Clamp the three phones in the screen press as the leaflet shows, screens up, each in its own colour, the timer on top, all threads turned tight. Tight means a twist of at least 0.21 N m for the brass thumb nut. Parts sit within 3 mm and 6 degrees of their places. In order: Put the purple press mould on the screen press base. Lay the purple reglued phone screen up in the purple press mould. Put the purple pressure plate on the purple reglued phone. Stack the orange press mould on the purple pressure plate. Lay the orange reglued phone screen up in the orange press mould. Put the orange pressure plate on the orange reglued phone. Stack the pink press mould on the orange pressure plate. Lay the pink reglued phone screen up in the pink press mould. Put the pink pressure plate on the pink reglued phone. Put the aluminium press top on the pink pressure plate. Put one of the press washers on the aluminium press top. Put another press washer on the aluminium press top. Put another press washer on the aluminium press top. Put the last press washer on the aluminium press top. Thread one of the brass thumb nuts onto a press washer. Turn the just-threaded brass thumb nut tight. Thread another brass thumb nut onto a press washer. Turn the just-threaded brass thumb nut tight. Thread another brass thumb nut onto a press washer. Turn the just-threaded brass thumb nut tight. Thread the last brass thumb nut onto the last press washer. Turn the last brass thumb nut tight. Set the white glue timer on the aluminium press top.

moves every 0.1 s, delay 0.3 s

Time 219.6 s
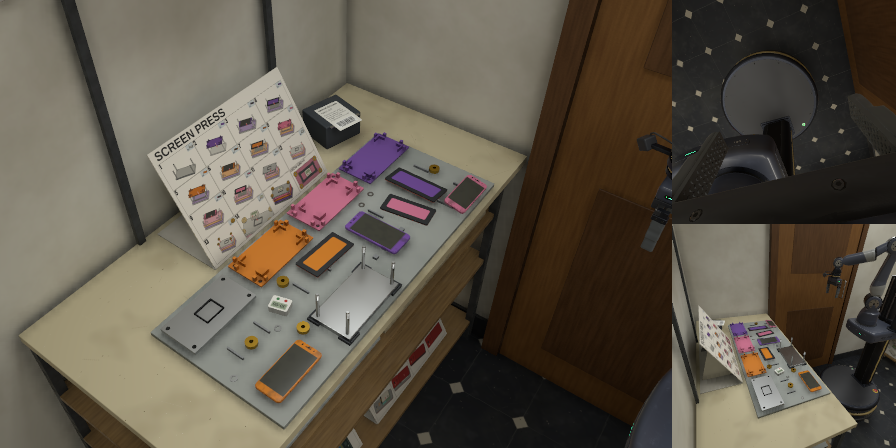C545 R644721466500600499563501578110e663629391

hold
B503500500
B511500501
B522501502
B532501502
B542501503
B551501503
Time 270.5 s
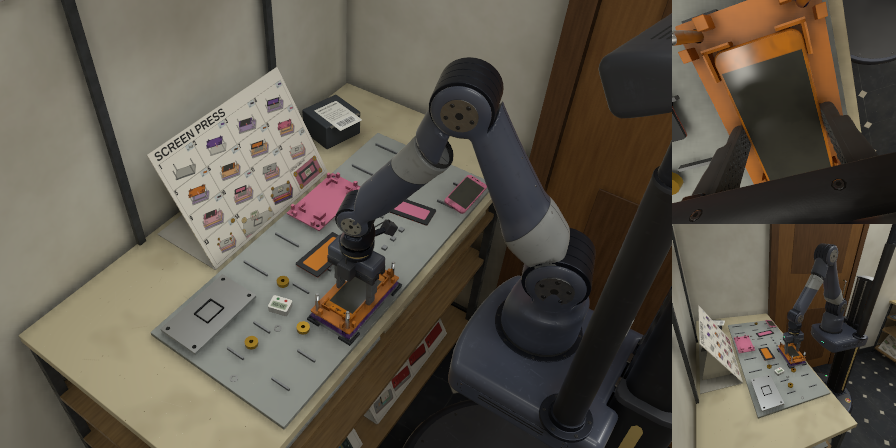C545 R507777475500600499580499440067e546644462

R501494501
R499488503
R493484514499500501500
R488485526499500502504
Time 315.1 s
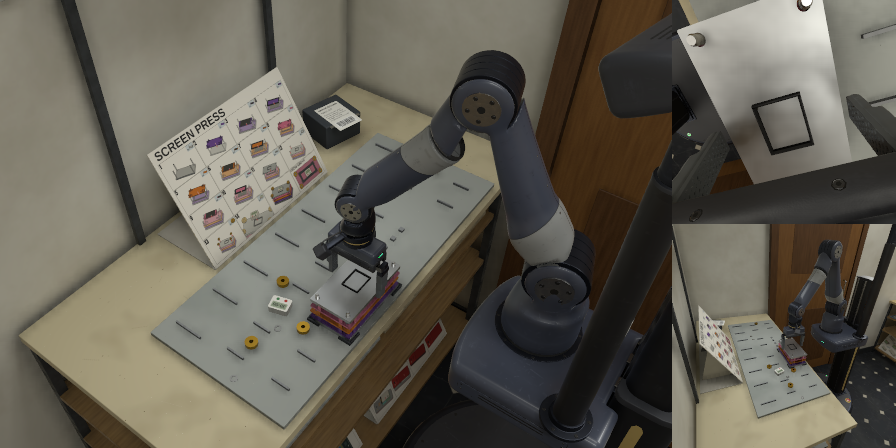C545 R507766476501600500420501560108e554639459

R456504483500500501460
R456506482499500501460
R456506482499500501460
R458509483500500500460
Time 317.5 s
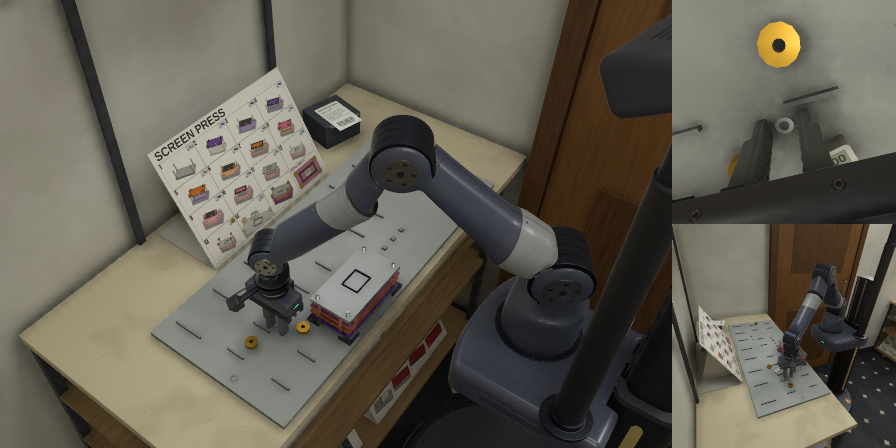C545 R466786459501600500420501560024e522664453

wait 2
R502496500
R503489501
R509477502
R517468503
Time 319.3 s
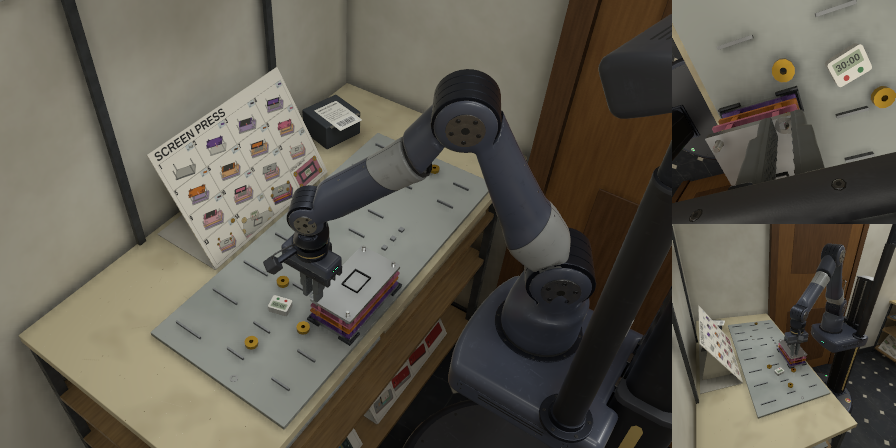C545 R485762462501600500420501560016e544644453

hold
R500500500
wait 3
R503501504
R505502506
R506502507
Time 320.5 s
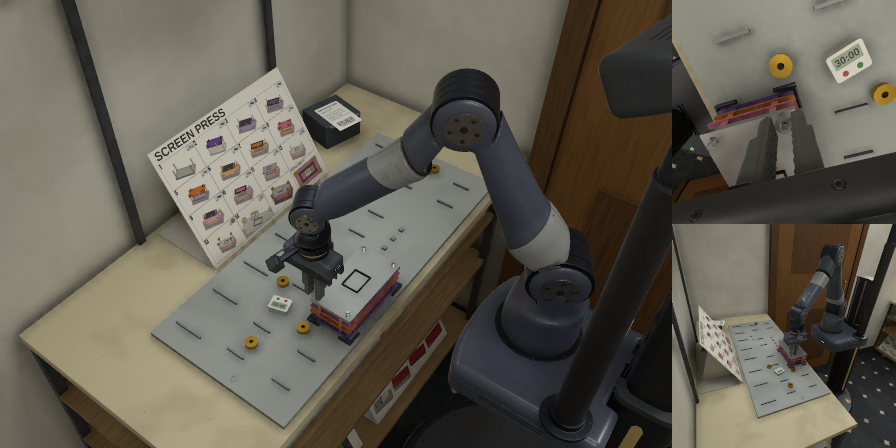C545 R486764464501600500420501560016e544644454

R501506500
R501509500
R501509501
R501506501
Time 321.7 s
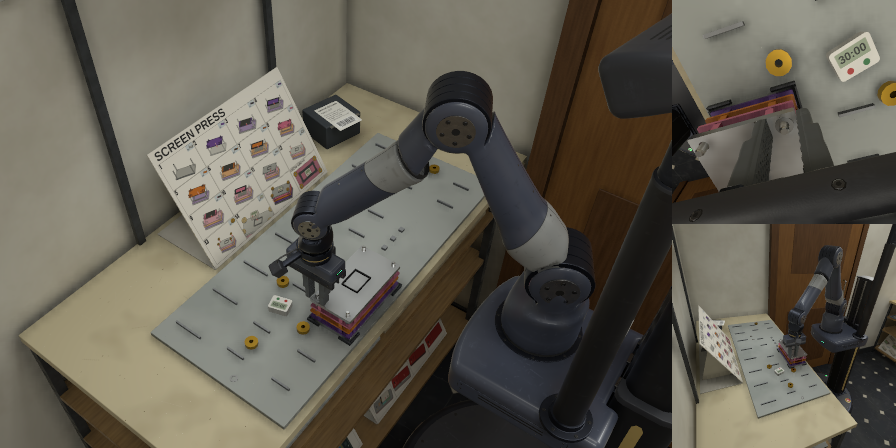C545 R487768465501600500420501560025e542646454

R497489497
R486492488
R476499478
R469507471
R466512470
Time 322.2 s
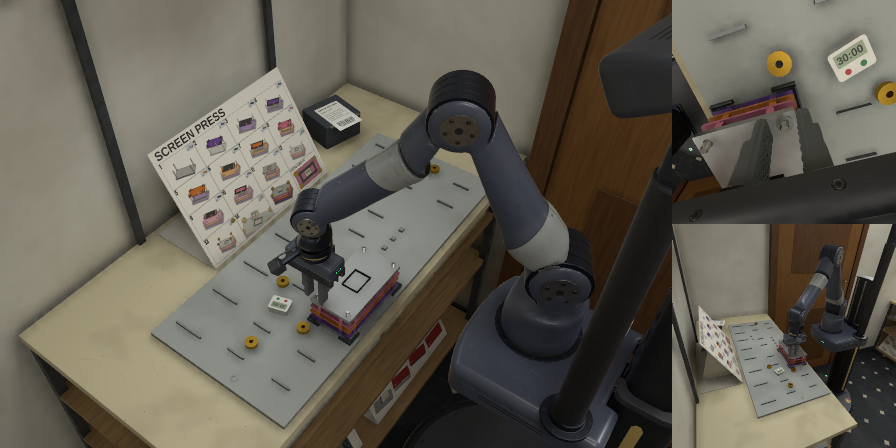C545 R486766464501600500420501560025e543645454

R465514469
R465515469499500501500
R465515469
R466515469
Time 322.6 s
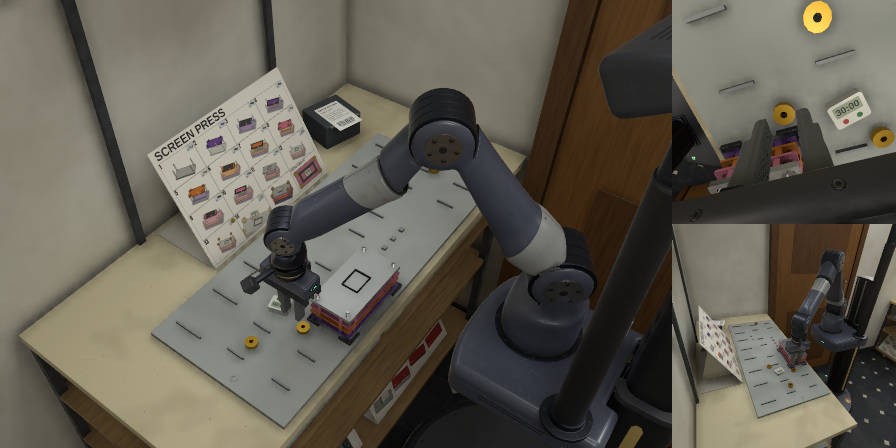C545 R473768453501600500420501560025e534651449

R468514470
R470513473
R477510479
R486505488
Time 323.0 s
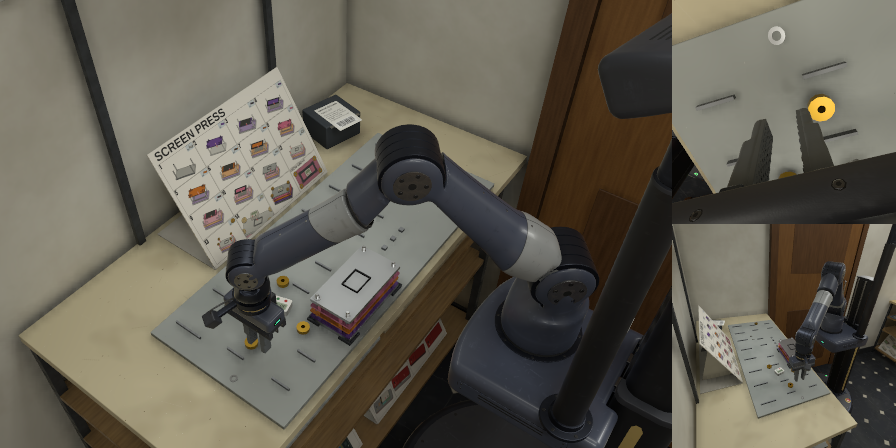C545 R457775439501600500420501560025e523662442

R494501495
hold
hold
hold
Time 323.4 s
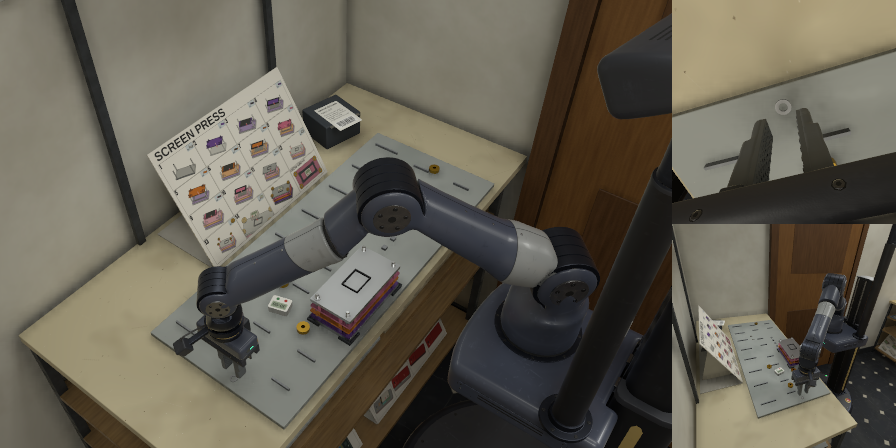C545 R447780430501600500420501560025e516672437

hold
R502506500
R502513500
R501515500
R501511500
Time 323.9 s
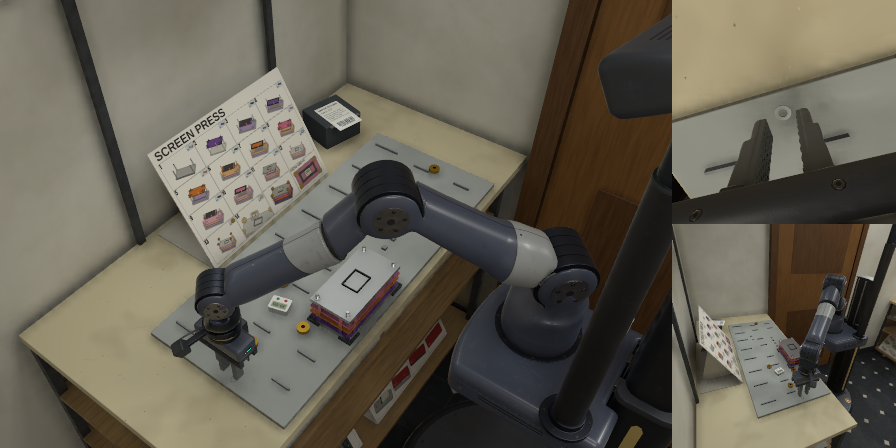C545 R446780430500600499420501560025e516673437

R501506500
hold
R501500500500500500489
hold
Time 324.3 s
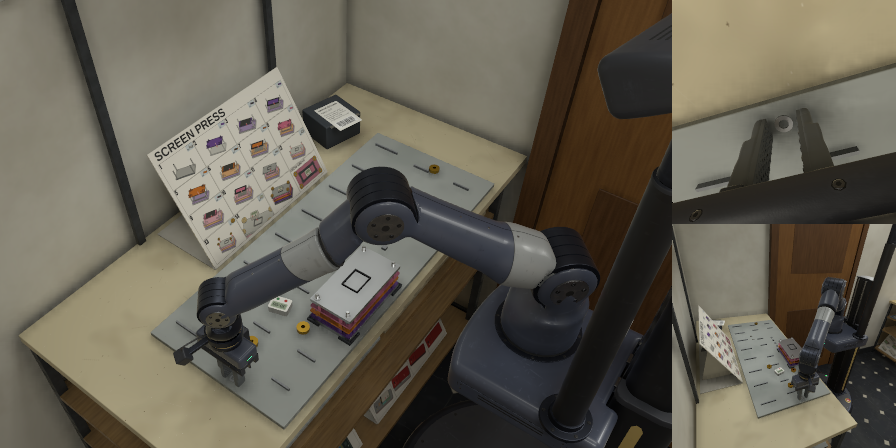C545 R447786430501600499420501560025e514676437

hold
hold
hold
hold
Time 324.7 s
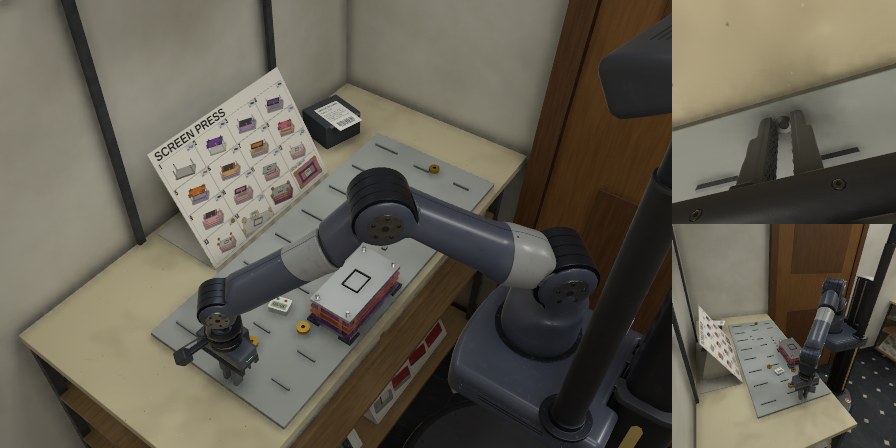C545 R446786430501600500420501560015e514676437

hold
R503493501
R507484503
R520476508
R535474514
R543476517
R546479518
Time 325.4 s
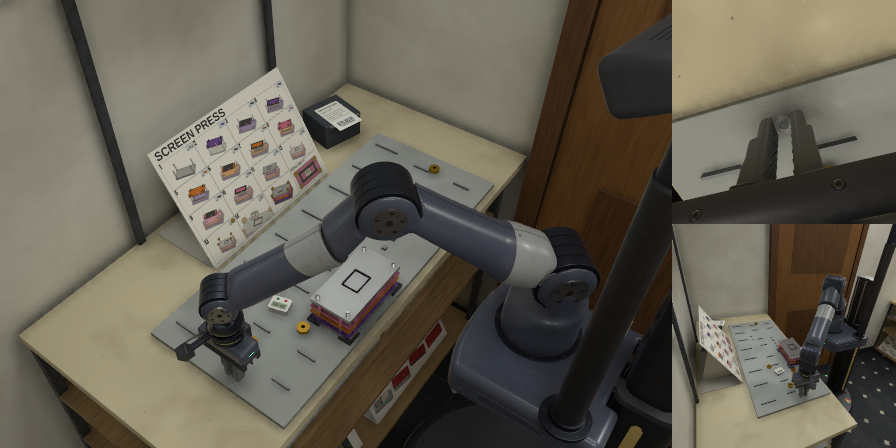C545 R449782431501600499420501560015e515673437

R547482519
R549482520
R548482519
R547482519
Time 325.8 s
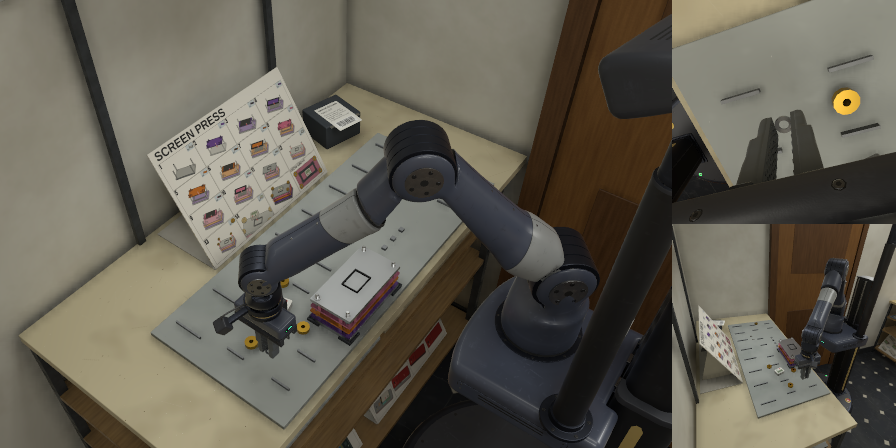C545 R467772438500600499420501560015e528657441

R546483518
R543486517
R533494513
R521501509
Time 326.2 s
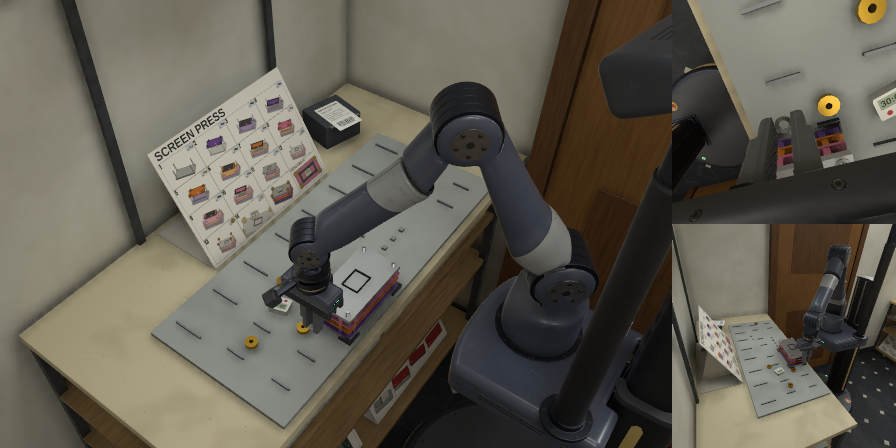C545 R488764446500600499420501560015e543644445

R509502504
R503500501
hold
hold
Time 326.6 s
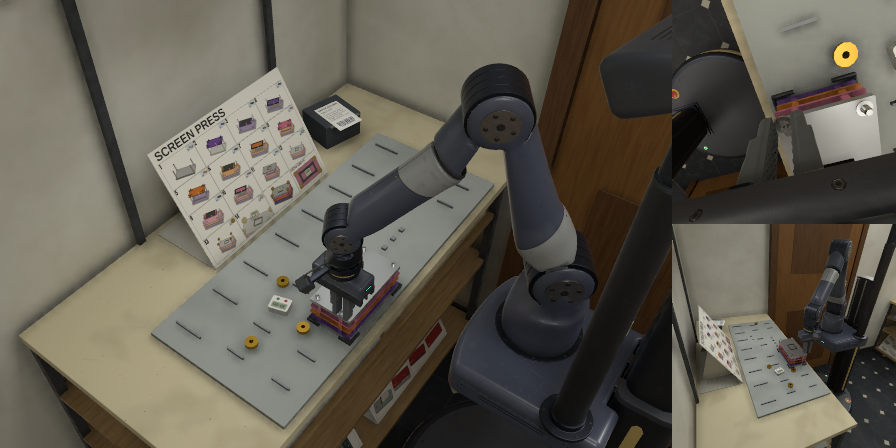C545 R500762451500600499420501560015e554638447

R503501504
R505502507
R506502507
R505502506
R503501504
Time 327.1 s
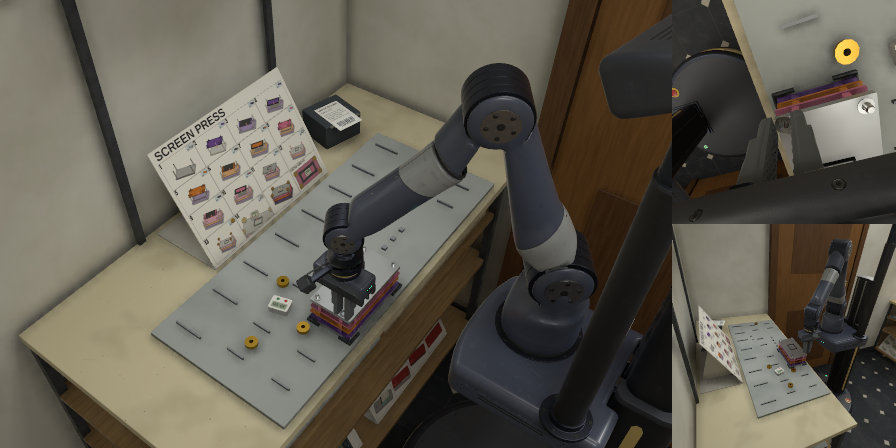C545 R501763451501600499420501560015e554638448

R502501502
R501503501
R501506500
R501509500
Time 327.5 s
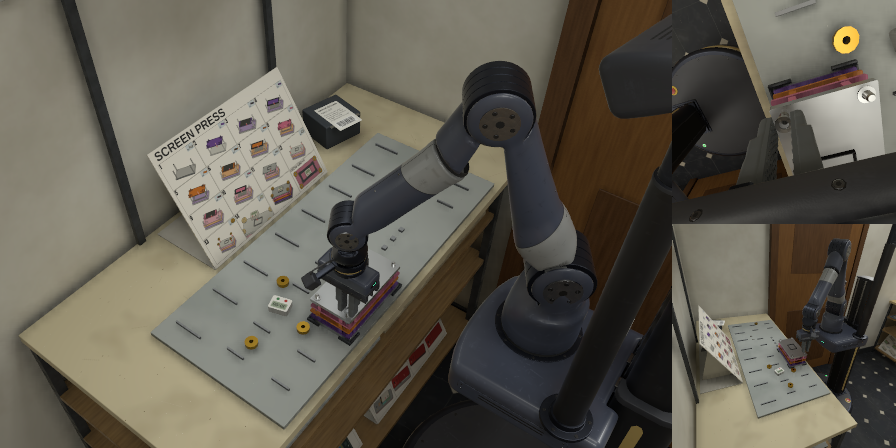C545 R502764454501600499420501560015e554638449

R501510500
R501506500
hold
hold
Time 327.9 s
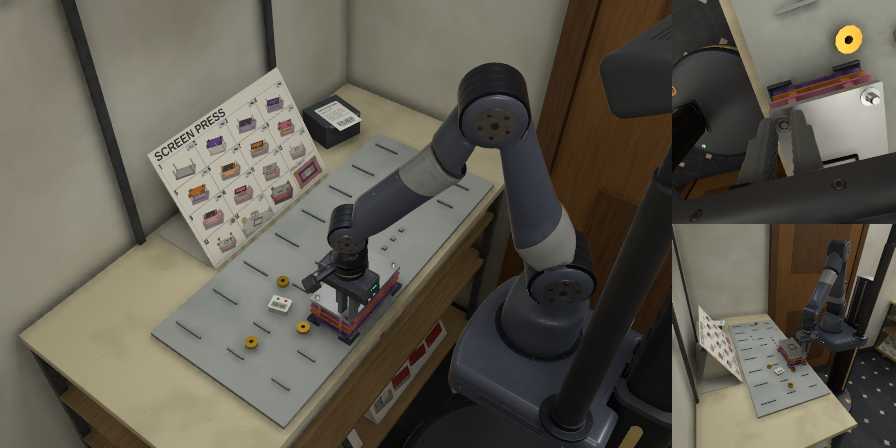C545 R502766454501600499420501560015e552639449

R501500501500500500509
hold
hold
hold
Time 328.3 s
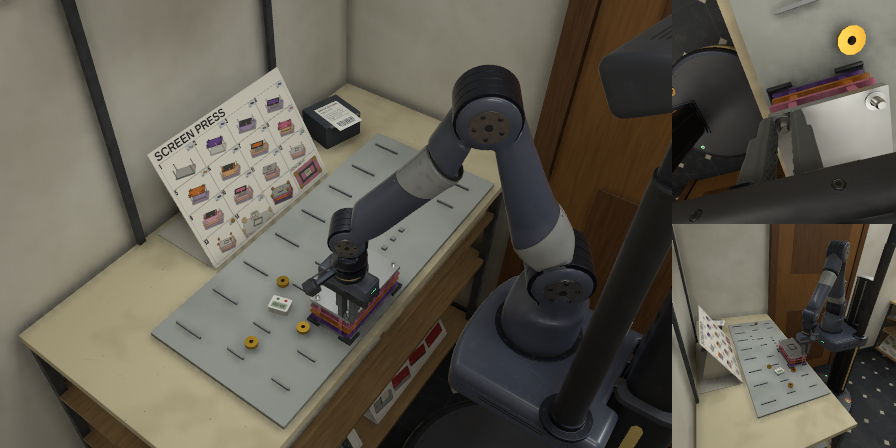C545 R502768454501600499420501560015e551640449

R500498500
R501491501
R501483505500498500500
R503479521500497500500
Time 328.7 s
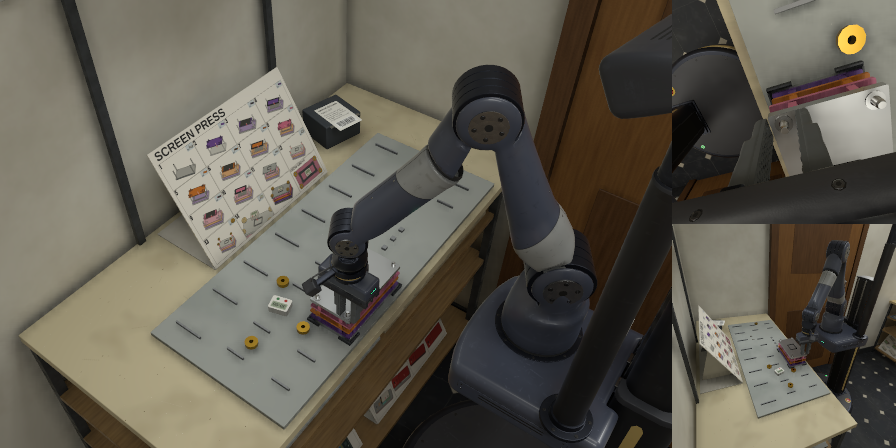C545 R502768454501600499420501560024e551640449

R505480538500496500500
R506488548500496500500
R506497554500496500500
R506502555500496500500
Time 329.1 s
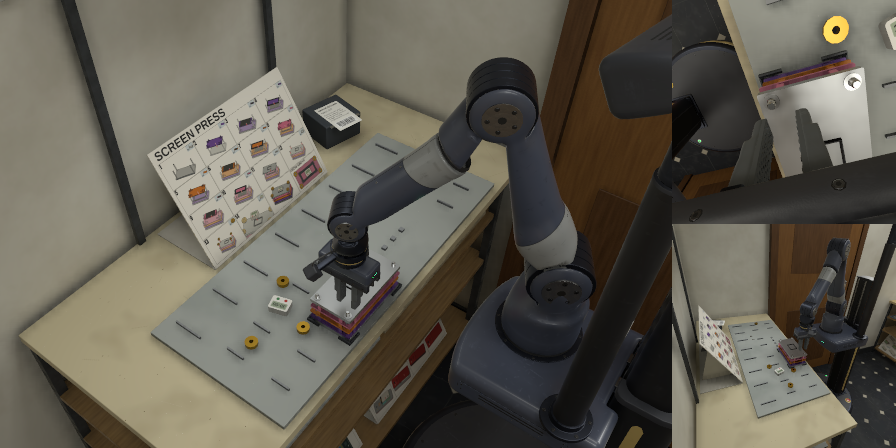C545 R503761460501600499418501557024e556637450

R506503555501496500500
R506503554501496500500
R506503556501496500500
R506503555501497500500
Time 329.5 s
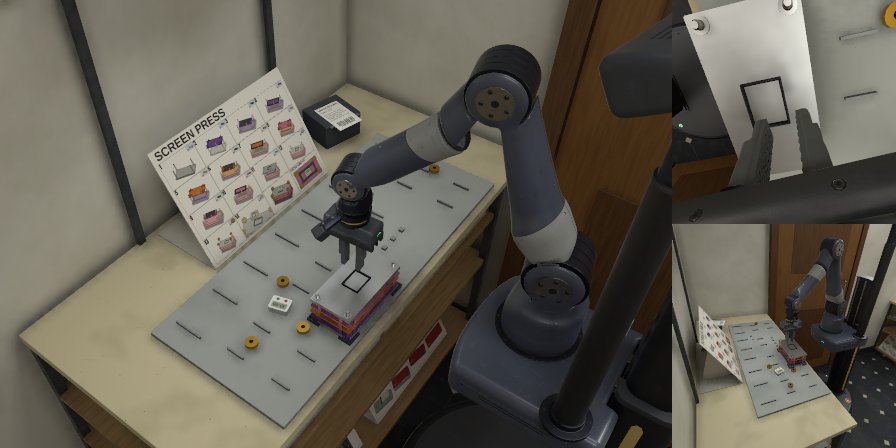C545 R505759483500600498415501552024e558638459

R506503555501497500500
R506503554501496499500
R506503554501496499500
R506503555501496500500
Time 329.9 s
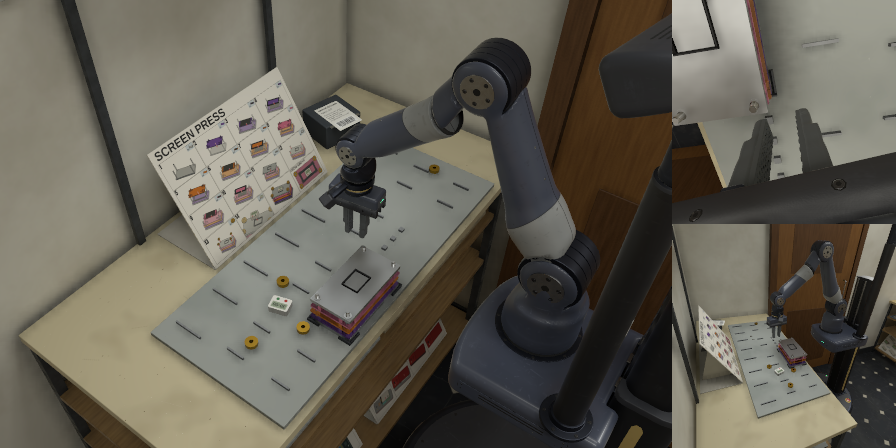C545 R508761507500600499412501547024e556641471

R506503553501496500500
R506507552501496500500
R506513551500496500500
R505526540
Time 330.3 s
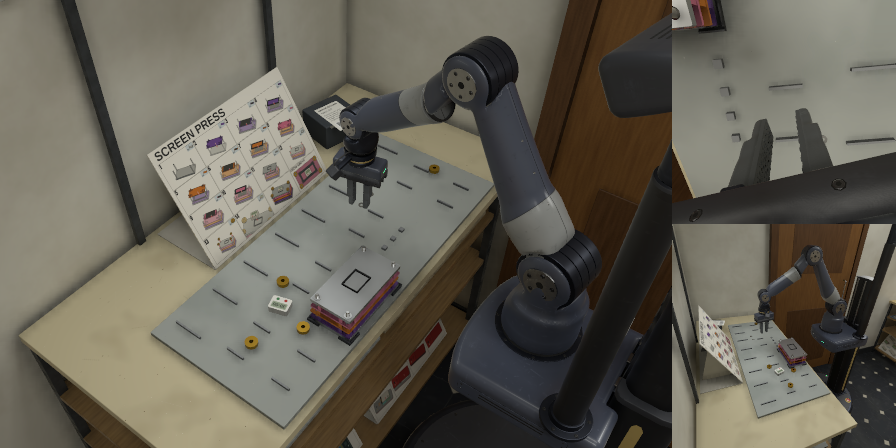C545 R510762531501600499409501542024e555648483

R504536527501499500500
R502533513
R501523504
R500510500
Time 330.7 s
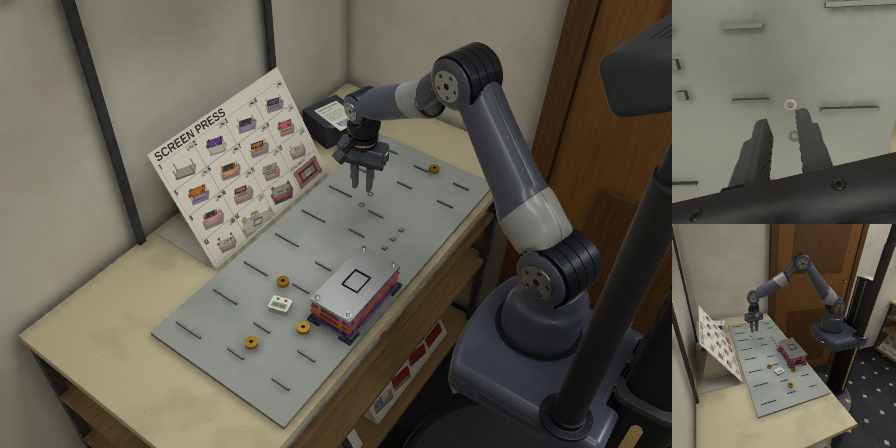C545 R512771551501600498407502538024e553658497

hold
hold
hold
hold
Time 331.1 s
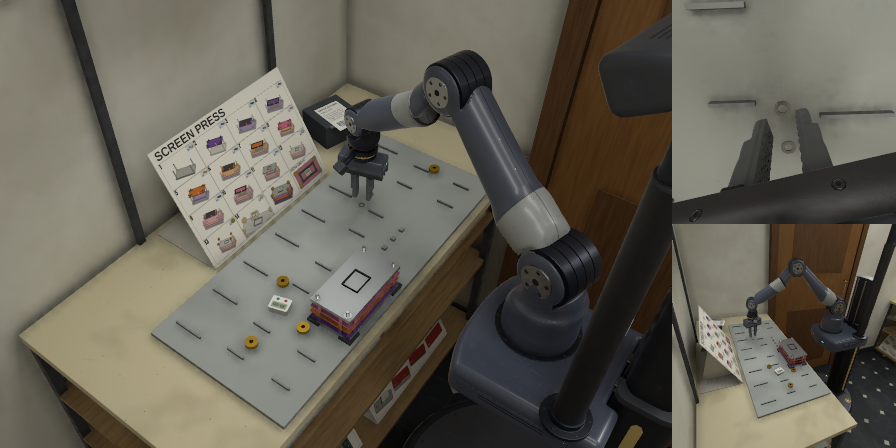C545 R512780553501600499407501537024e550665502

hold
R501499498
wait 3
R500507499
R500514499
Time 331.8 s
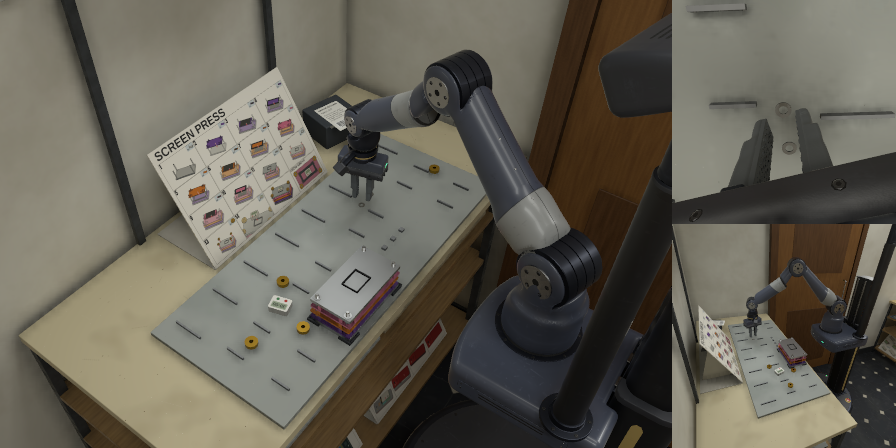C545 R512780553501600499407501537024e550664502

R501515499
R501511499
R501506499
hold
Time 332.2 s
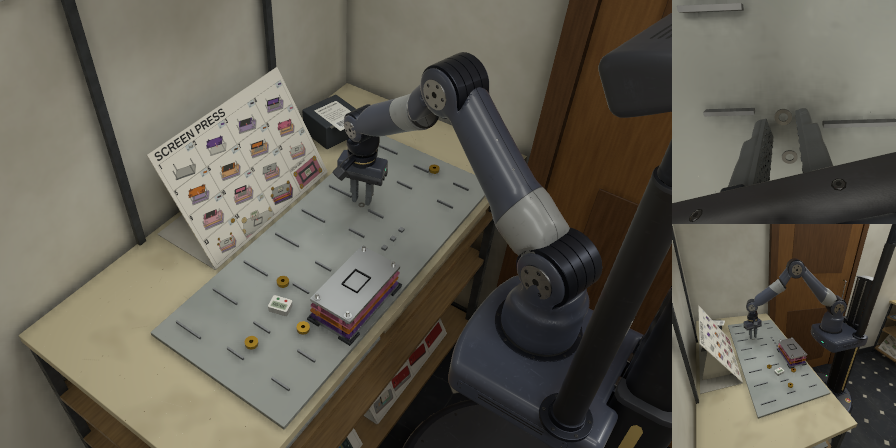C545 R512784552501600499407501537024e549666503

R501501500500500500490
hold
R501501499500500500500
R501501499
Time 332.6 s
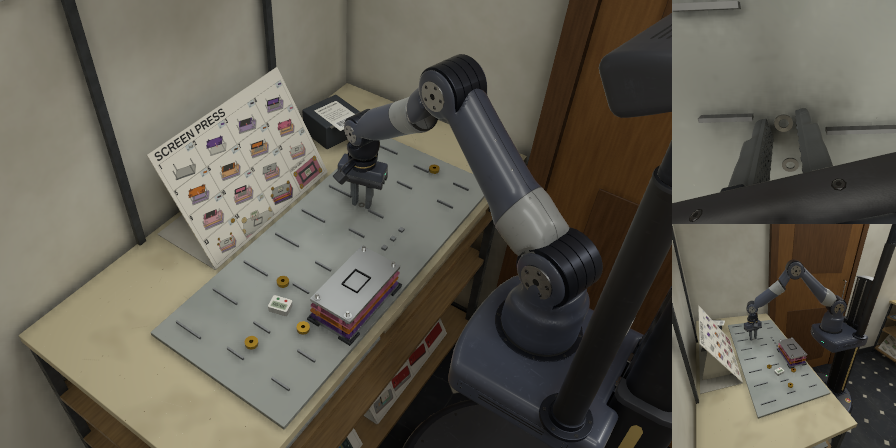C545 R512786552501600499407501537023e549668504

hold
hold
R501493497
R501484493
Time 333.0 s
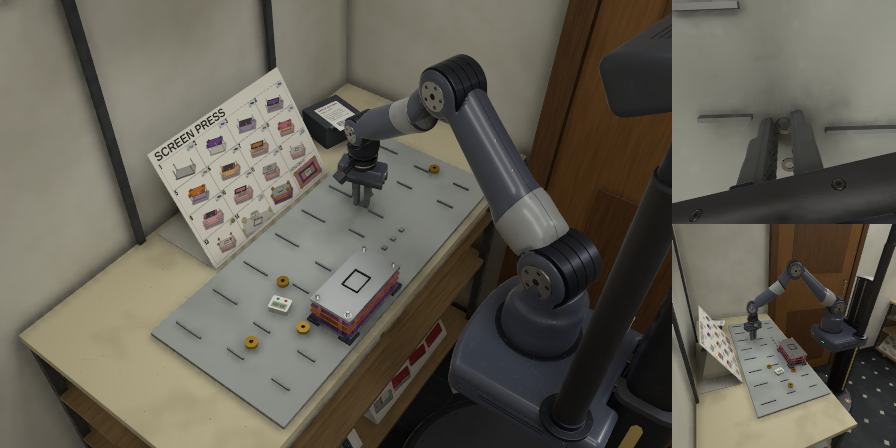C545 R512786552501600500407501537015e549668504

R500476479
R500474463
R499474454
R499477451
R499479449
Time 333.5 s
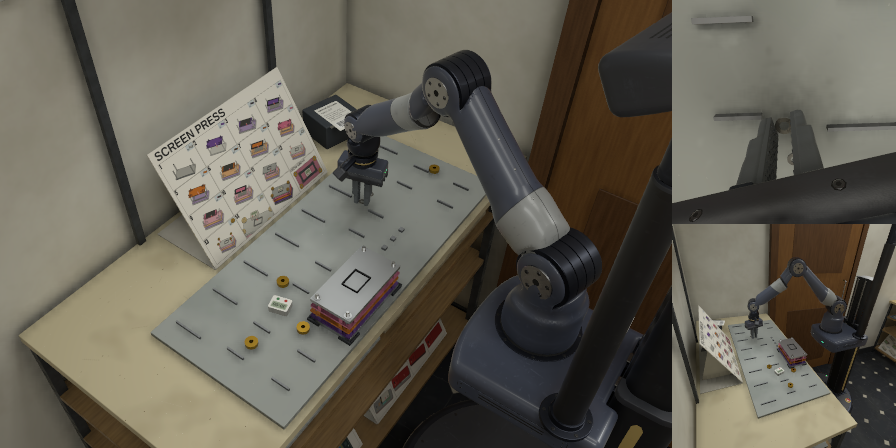C545 R512780548501600499407501537015e550662500

R499480449
R499480450
R500480449
R500482449
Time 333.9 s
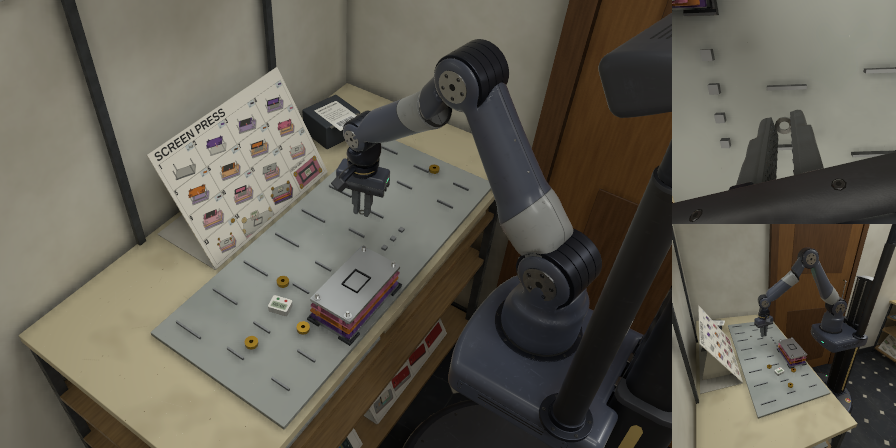C545 R511770527501600500407501537015e553650485

R499488453
R499498467
R500507482
R501507493
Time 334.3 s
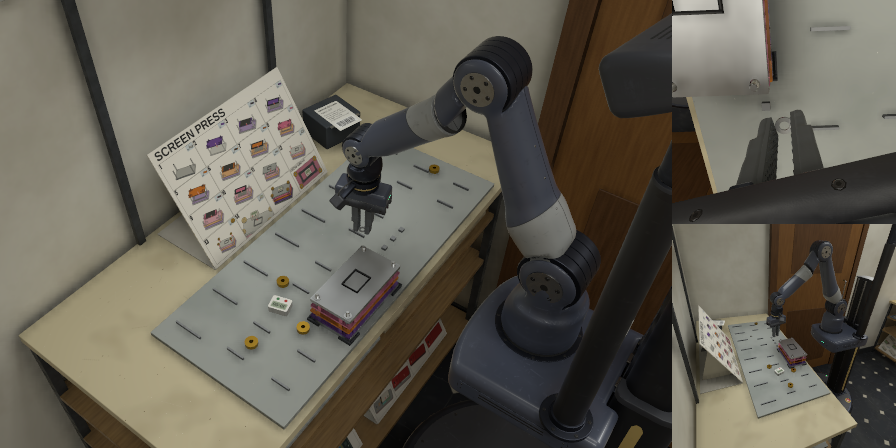C545 R511761505501600500407501537015e557641471

hold
hold
hold
hold
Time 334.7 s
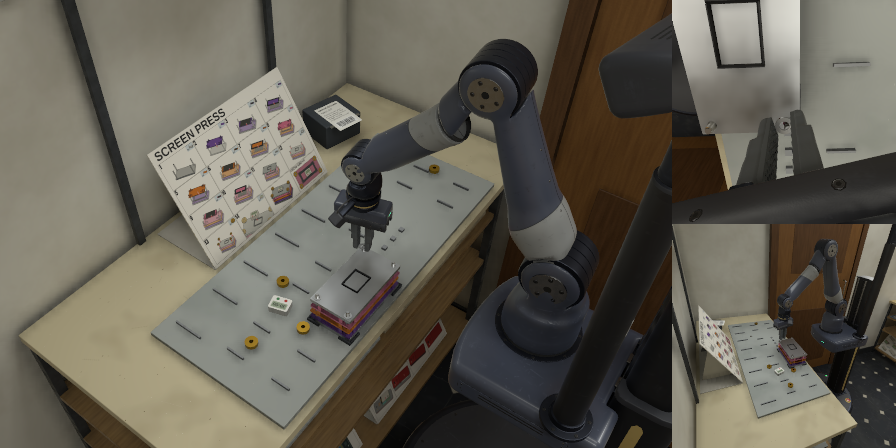C545 R511763495501600500407501537015e557639466

hold
R500500501
hold
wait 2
R502501502
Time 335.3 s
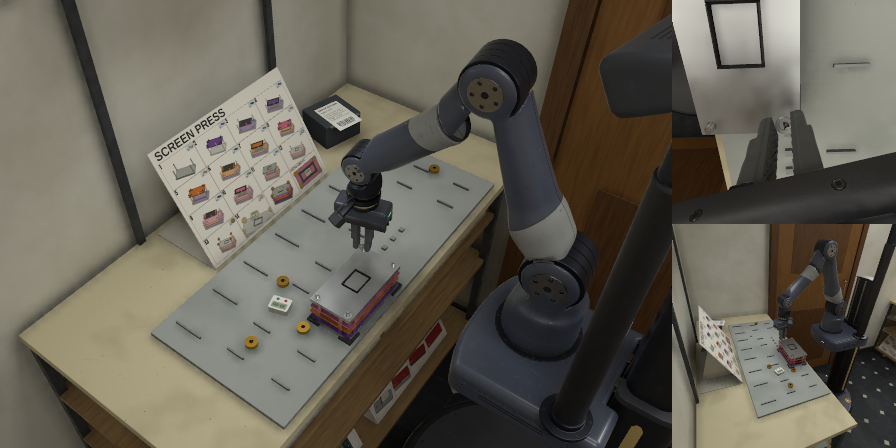C545 R510763495501600500407501537015e557639466

R503502505
R503502506
R503502505
R502501503
R501501501
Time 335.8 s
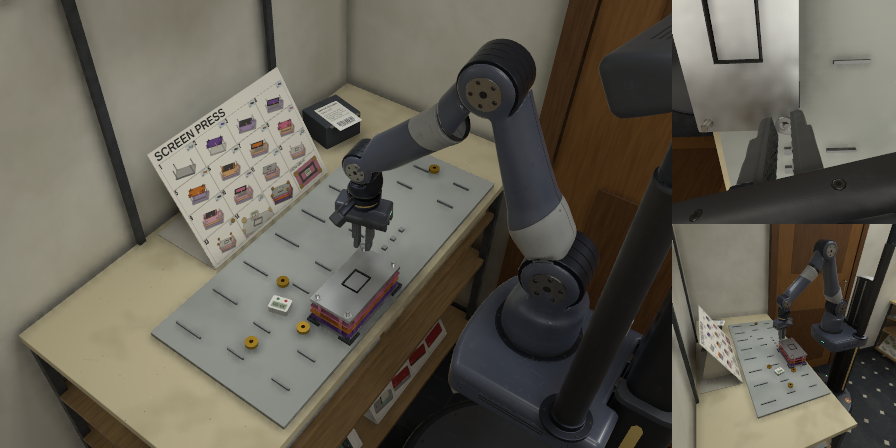C545 R511763497501600500407501537015e557640467

R501503500
R501506500
R501509500
R501509500
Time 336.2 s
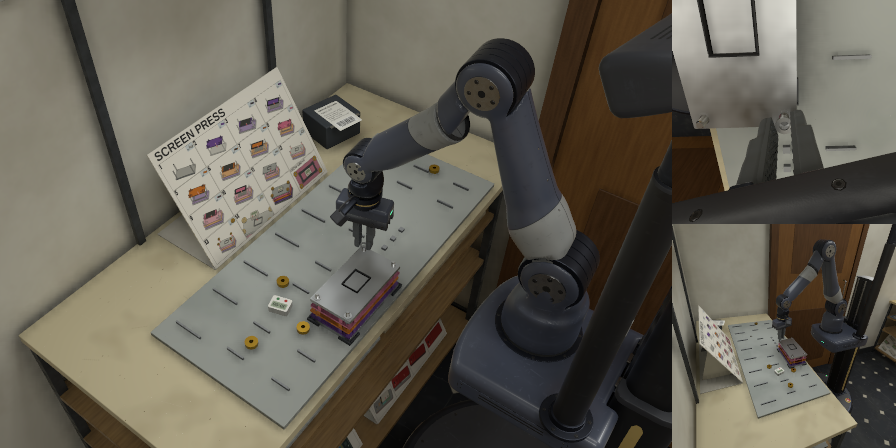C545 R511764498501600500407501537015e557640468

R500506500
hold
hold
hold
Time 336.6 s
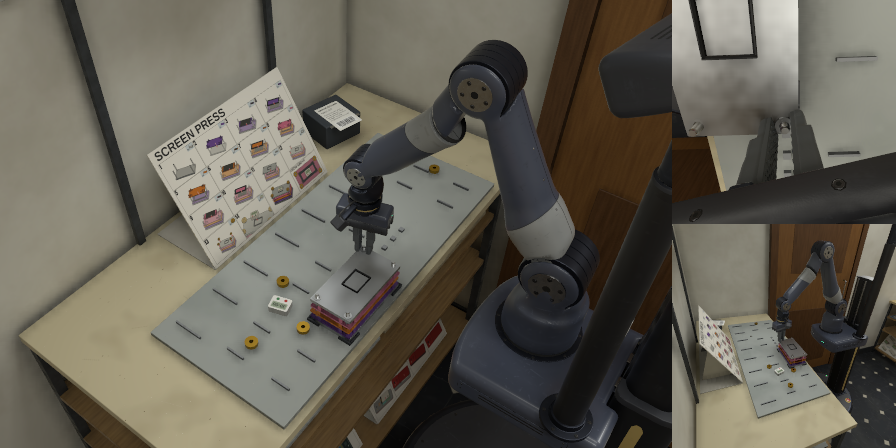C545 R511768498501600500407501537015e555642469

R501499500500500500509
hold
hold
R501500500
R501496501
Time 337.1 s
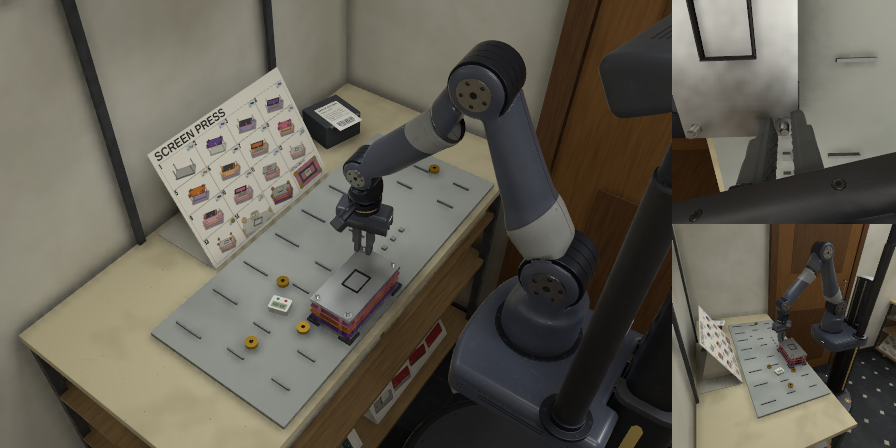C545 R511768498501600500407501537020e554642470

R501489501
R502484509
R503484524
R504492537
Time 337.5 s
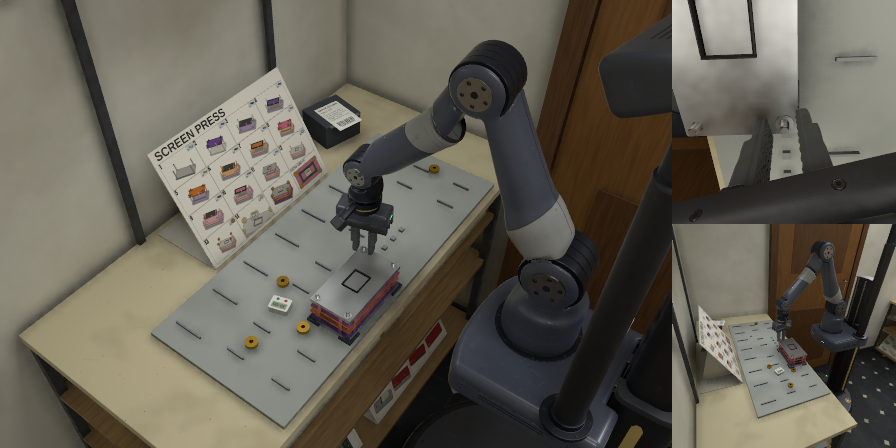C545 R511767498501600500407501537024e555642470

R505505544
R506513548
R506516550
R505515548
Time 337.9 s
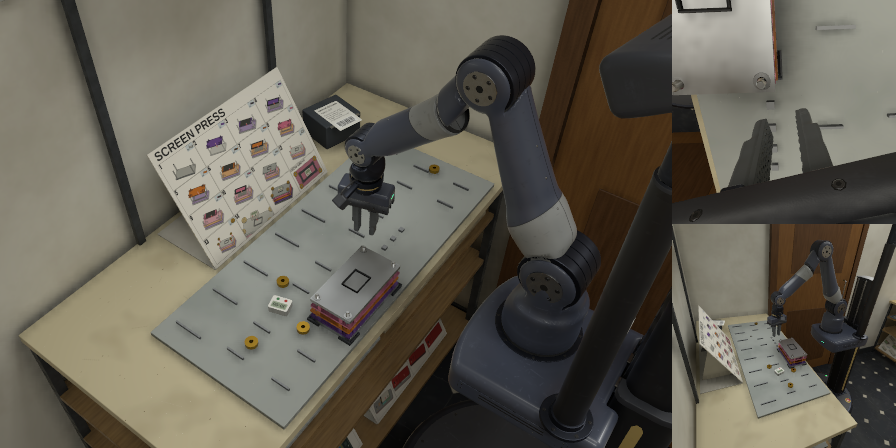C545 R512762509501600499407501537024e558641472

R505515548
R506516547
R506516547
R505515547
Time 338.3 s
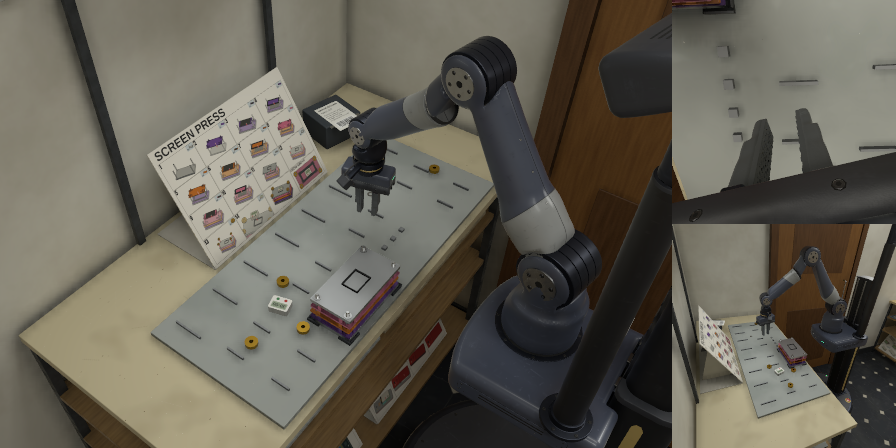C545 R515769531501600499407501537024e555649486

R505514545
R505512537
R504508526
R502504515
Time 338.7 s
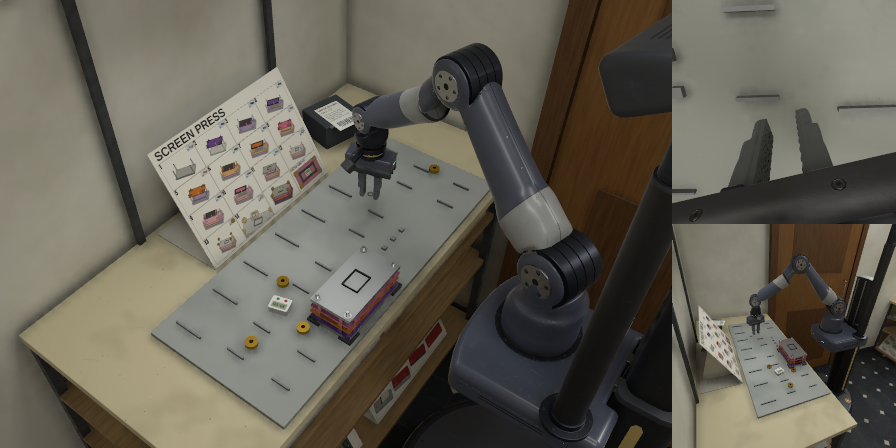C545 R517776552501600499407501537024e553660499

hold
hold
hold
hold
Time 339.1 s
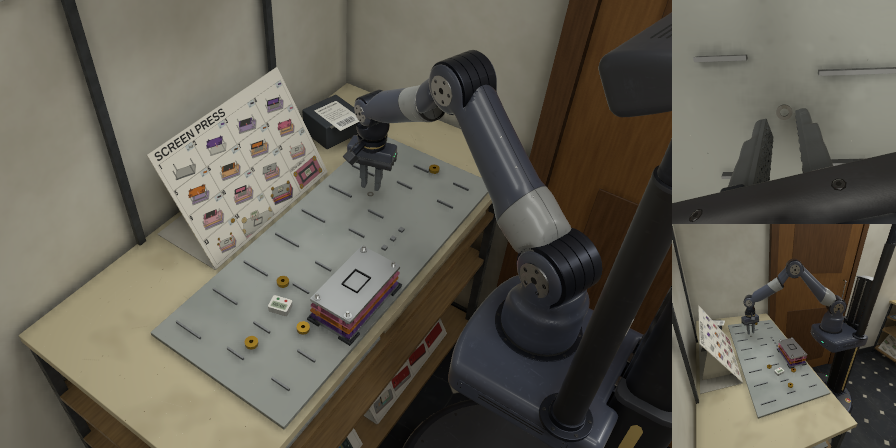C545 R518780562501600499407501537024e553667507

hold
hold
R501499499
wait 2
R500506499
R500513499
R500515499
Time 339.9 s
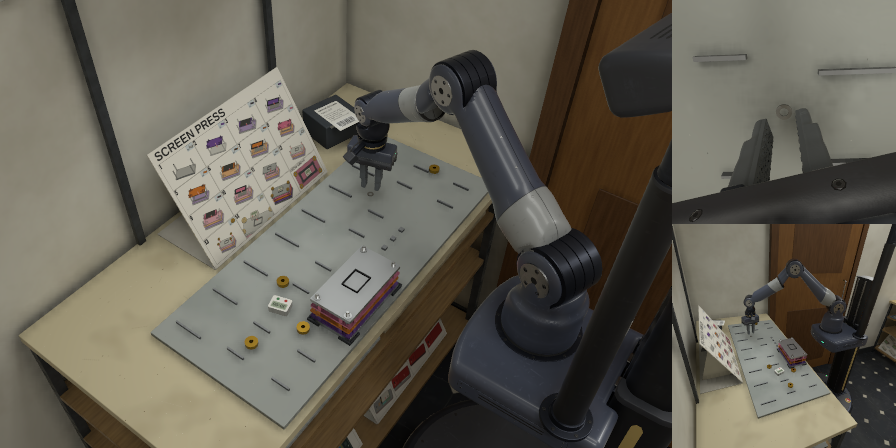C545 R518780562501600499407501537024e553667507

R501512499
R501506499
hold
hold
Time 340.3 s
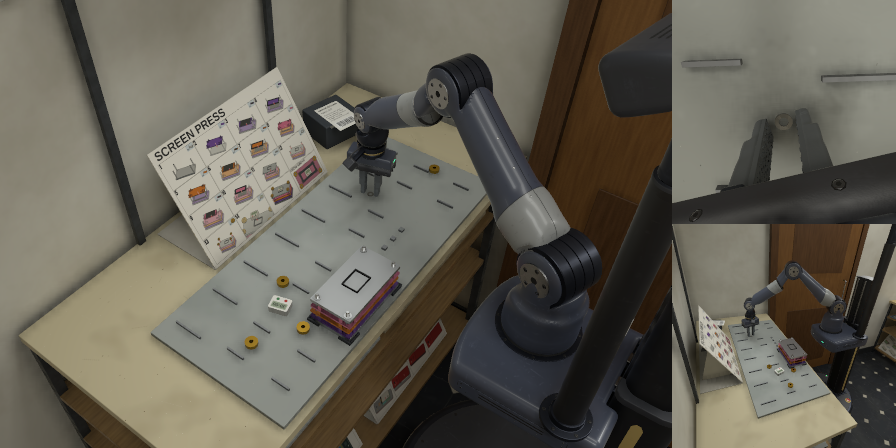C545 R518785562501600499407501537024e552670508

R501500499500500500489
hold
hold
hold
hold
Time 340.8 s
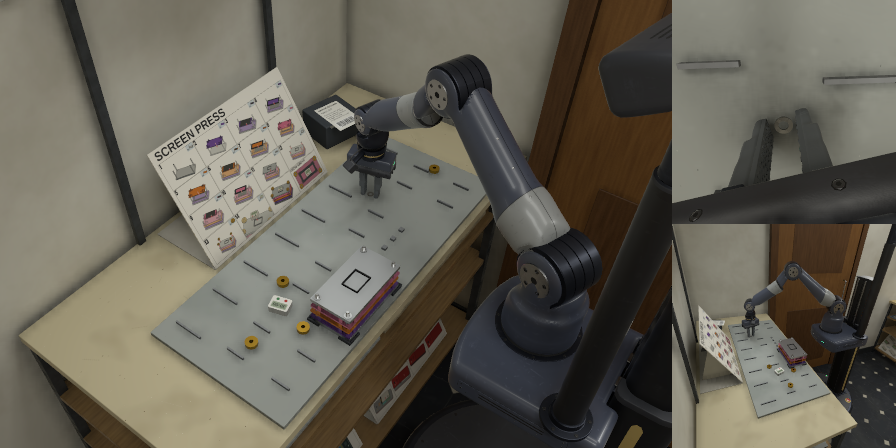C545 R518786562500600500407501537019e552670509

hold
R501493499
R501484496
R502474484
R503470469
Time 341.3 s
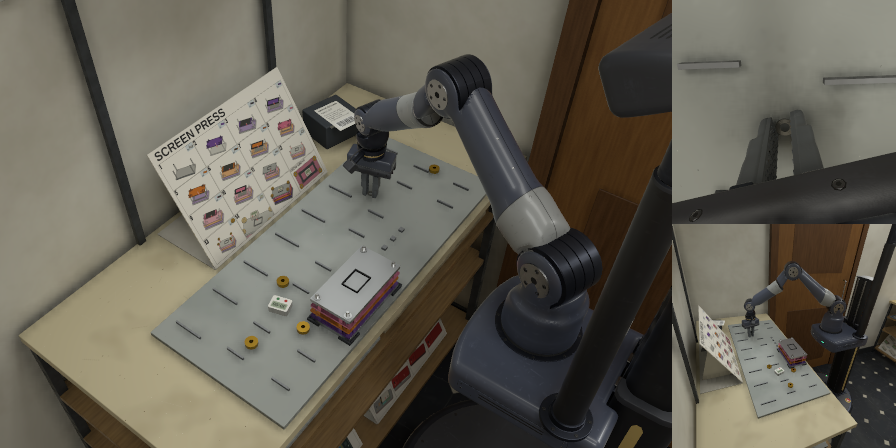C545 R518786562501600499407501537015e552670509

R504475458
R506482451
R506487449
R506488448
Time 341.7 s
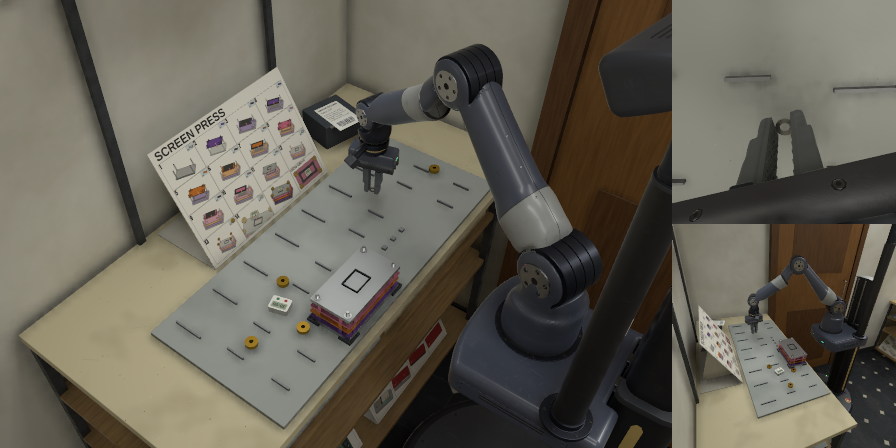C545 R519775552501600500407501537015e554661502

R506489448
R506489448
R505489449
R505489448
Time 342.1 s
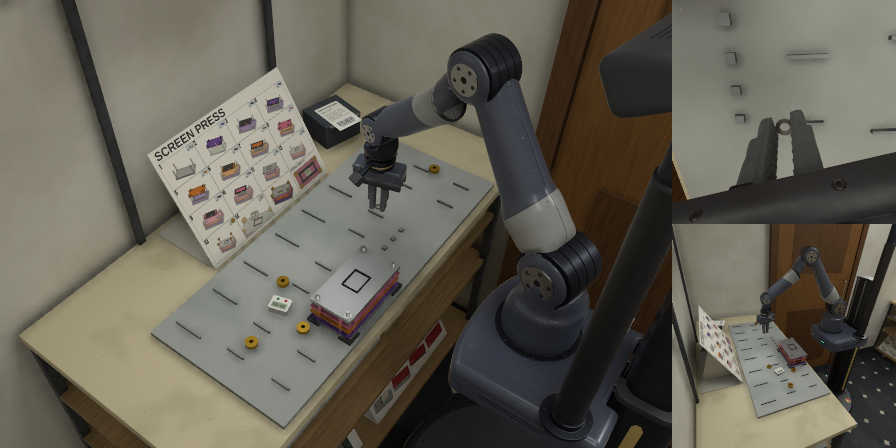C545 R521769530501600500407501537015e557649488

R506489449
R506489450
R505491451
R505494453
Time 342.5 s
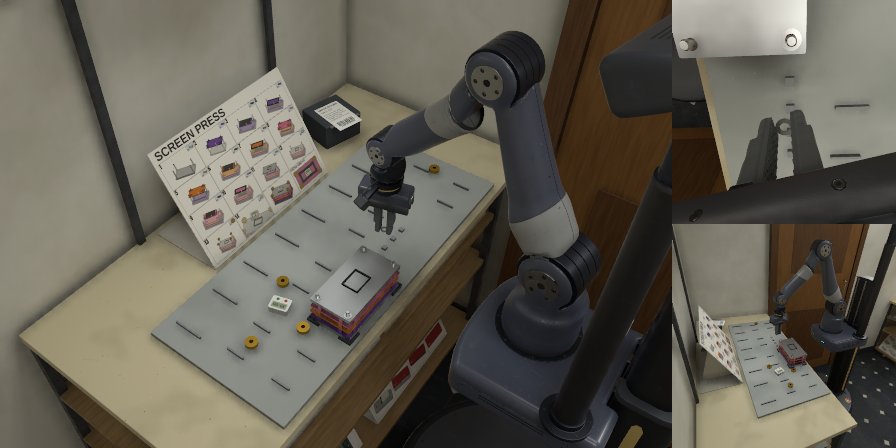C545 R523765507501600500407501537015e561640474

R504499466
R502503480499500501500
R501503491
hold
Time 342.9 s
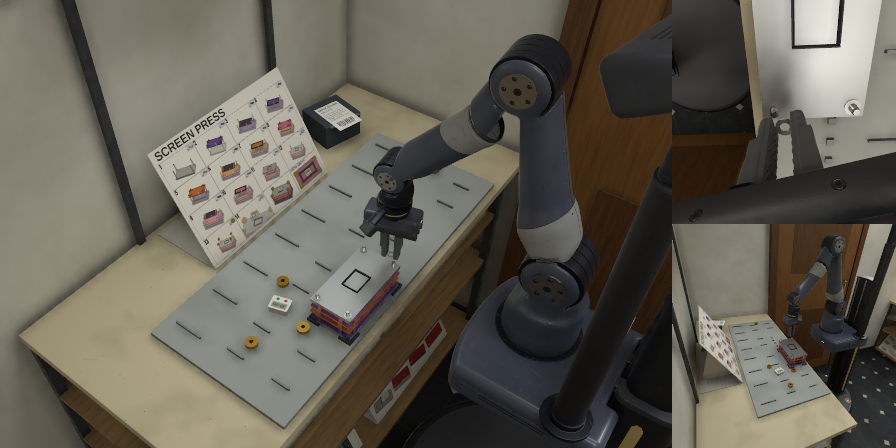C545 R525761486501600500407501537015e567634461

hold
hold
hold
R500500501
R500501501
